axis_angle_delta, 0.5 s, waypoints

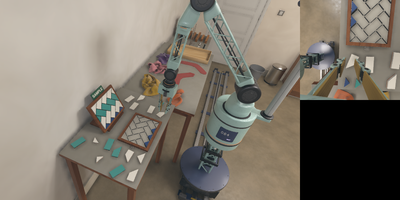R 138 -499 81, 1 -1 -100, -8 -100 1, 38. Base. Camera 1214 -275 1084, -73 -23 -65, -38 92 10

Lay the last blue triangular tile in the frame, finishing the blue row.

position: -12.2 0.5 -2.0; rotation: 0.21 0.29 -0.93 2.2
base: 0.0 0.0 0.0
